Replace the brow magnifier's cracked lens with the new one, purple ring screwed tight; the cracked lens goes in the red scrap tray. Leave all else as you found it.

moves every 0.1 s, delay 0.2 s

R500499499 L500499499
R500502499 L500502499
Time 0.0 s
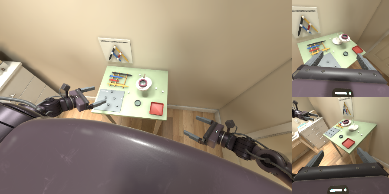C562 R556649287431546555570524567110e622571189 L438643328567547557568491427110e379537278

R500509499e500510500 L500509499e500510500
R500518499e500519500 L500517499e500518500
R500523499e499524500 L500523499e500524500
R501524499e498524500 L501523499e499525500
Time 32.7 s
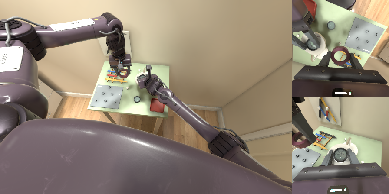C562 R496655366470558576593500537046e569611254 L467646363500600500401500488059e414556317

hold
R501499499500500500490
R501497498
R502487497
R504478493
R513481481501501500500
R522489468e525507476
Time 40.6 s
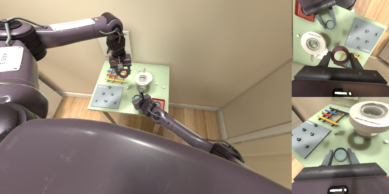C562 R486679342463565567588500548046e567617245 L467646363500600500401500488059e415556317

R517456486501504500500e520500486
R520457495500504500500
R521461507500505500500
R519471523500505500500
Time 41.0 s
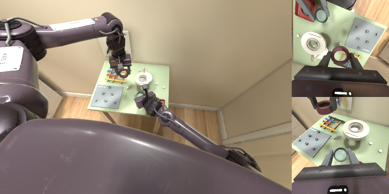C562 R492661337466564569590500544046e577616240 L467646364500600500401500488059e414556318

R515483533500504500500
R510492530500503500500e489498514
R506497521
R503499509
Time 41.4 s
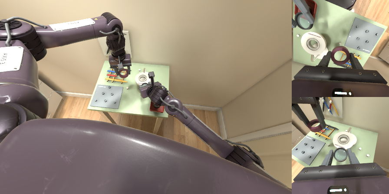C562 R500650348471564571593500538046e579614243 L467646364500600500401500488059e414556317

R502498501
hold
hold
R496500511
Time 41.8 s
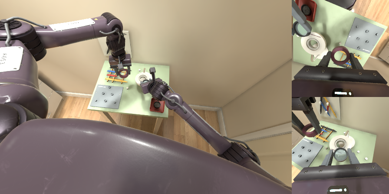C562 R501650352472564571593500537046e577614245 L467646363500600500401500488059e414556317

R491501522
R489501526
R490501524
R493501517
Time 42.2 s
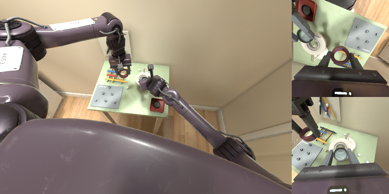C562 R498651359472565571593500537046e573613249 L467646364500600500401500488059e414556317

R497502509
R499504503
R501507500
R501507499
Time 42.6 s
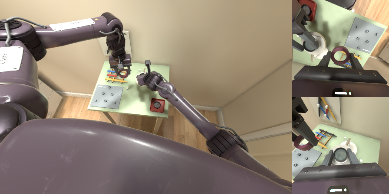C562 R496652366472564571593500537046e568611255 L467646363500600500401500488059e414556317

R500506499
R500503498
hold
hold
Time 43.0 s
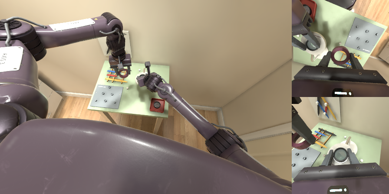C562 R495655366472564571593500537046e567611256 L467646363500600500401500488059e414556317

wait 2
R501499499500501500514
hold
R500499499500500500500
hold
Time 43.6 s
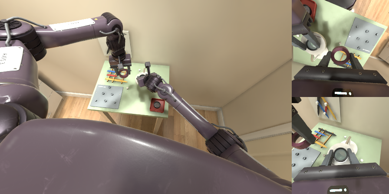C562 R496655366472564571593500536046e567611256 L467646363500600500401500488059e414556317

hold
R501499498
R501497497
R503489493e502503496
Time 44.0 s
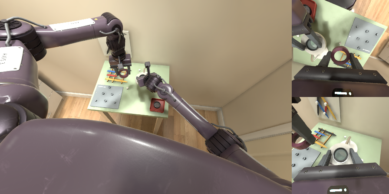C562 R495655366472565571593500537060e567611256 L467646363500600500401500488059e414556317

R506481486e508505491
R511481475501500500500e517506483
R515485465503500501500 L503499498
R517489458503500502500 L515499499
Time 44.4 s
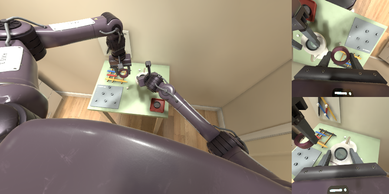C562 R497651363472565571593500537060e569612253 L467645363500600500401500488059e414556317

R518490454503500501500 L529500499
R519491455504500501500 L542501500
R517492458503500501500e527498468 L549502501
R513494467502500501500 L547503501
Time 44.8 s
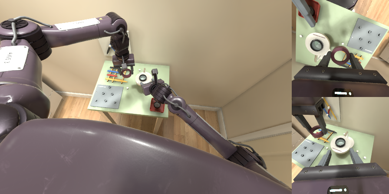C562 R504645346471561574593500537060e583614240 L474646364500600500401500488059e419556320

R509495477502500501500 L538506500
R504497488 L524511499
L512514499
L503510499
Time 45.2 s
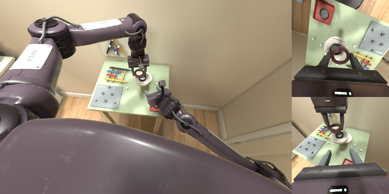C562 R509643332470558576593500537060e591612229 L492648365500600499401499488059e434559324

hold
hold
hold
hold
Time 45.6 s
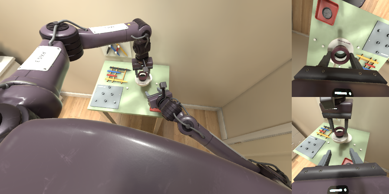C562 R509642331470558576593500537060e593612228 L496652364500600500401500488059e438561324

hold
L500503499
L500507499
L500508499
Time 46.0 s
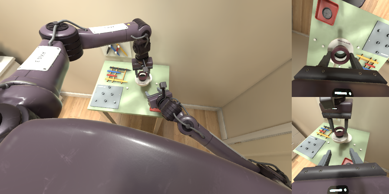C562 R509642331470558576593500537060e592612228 L496652364500600500401500488059e438561324

L500507499e505501500
L500506498e504500500
L500504499
L500503498
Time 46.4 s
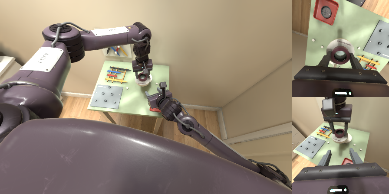C562 R509643331470558576593500537060e592612228 L496656364500600500401500488059e439562324

L500501499
R500500499
hold
L500501499501503500500
L500501499501522500500
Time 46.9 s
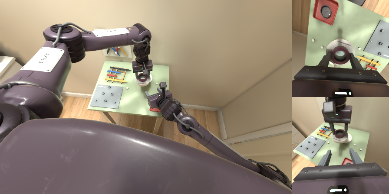C562 R509643332470558576593500537060e592612229 L496657365500600500401500488059e440563325

L500501499500543500500
L500501499500552500500
L500501499500554500500e507488503
L500501499500554500500
